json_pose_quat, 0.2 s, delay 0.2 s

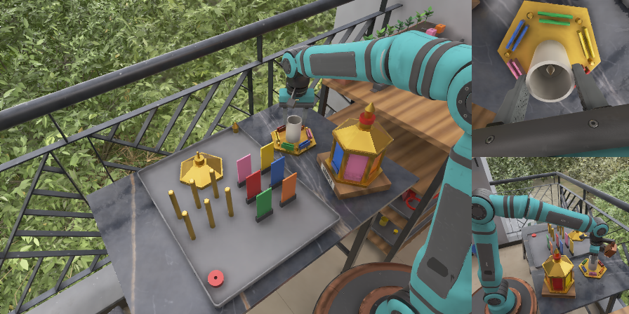R 700 0 813, 1 0 -100, 51 86 0, 52. Camera 5 480 1479, 67 -24 -71, -40 -91 -8
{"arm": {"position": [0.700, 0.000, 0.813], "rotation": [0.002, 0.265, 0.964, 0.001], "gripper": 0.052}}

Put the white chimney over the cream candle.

{"arm": {"position": [0.700, 0.001, 0.811], "rotation": [0.001, 0.264, 0.964, 0.000], "gripper": 0.072}}
